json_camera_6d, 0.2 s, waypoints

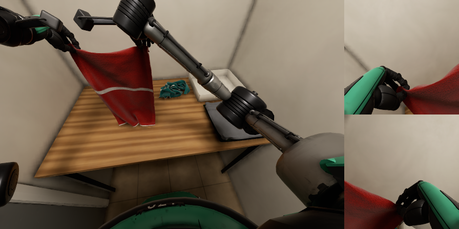R -111 -246 412, -8 18 98, -14 -98 17, 0, tips 16 47 121, 22 59 126, 3 56 125, -13 51 121, -28 53 109. L -342 -221 393, -8 18 98, 14 97 -17, 0, tips 17 -48 121, 29 -58 126, 3 -57 125, -13 -52 121, -27 -54 109. Base. Head -9 46. Camera 568, -1 -64 -77
{"right": {"position": [-0.111, -0.246, 0.412], "rotation": [-0.988, 0.121, -0.099, -0.136, -0.976, 0.172], "gripper": 0.000, "thumb": [0.016, 0.047, 0.121], "index": [0.022, 0.059, 0.126], "middle": [0.003, 0.056, 0.125], "ring": [-0.013, 0.051, 0.121], "little": [-0.028, 0.053, 0.109]}, "left": {"position": [-0.342, -0.221, 0.393], "rotation": [0.986, -0.126, 0.105, 0.143, 0.975, -0.170], "gripper": 0.000, "thumb": [0.017, -0.048, 0.121], "index": [0.029, -0.058, 0.126], "middle": [0.003, -0.057, 0.125], "ring": [-0.013, -0.052, 0.121], "little": [-0.027, -0.054, 0.109]}, "base": [0.000, 0.000, 0.000], "head": [-0.152, 0.799]}

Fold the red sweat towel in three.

{"right": {"position": [-0.111, -0.259, 0.395], "rotation": [-0.988, 0.122, -0.099, -0.137, -0.976, 0.172], "gripper": 0.000, "thumb": [0.021, 0.077, 0.102], "index": [0.019, 0.035, 0.115], "middle": [0.005, 0.045, 0.120], "ring": [-0.013, 0.051, 0.121], "little": [-0.028, 0.053, 0.109]}, "left": {"position": [-0.342, -0.234, 0.374], "rotation": [0.986, -0.126, 0.105, 0.143, 0.975, -0.170], "gripper": 0.000, "thumb": [0.021, -0.078, 0.102], "index": [0.020, -0.037, 0.116], "middle": [0.004, -0.047, 0.120], "ring": [-0.013, -0.052, 0.121], "little": [-0.027, -0.054, 0.109]}, "base": [0.000, 0.000, 0.000], "head": [-0.153, 0.799]}
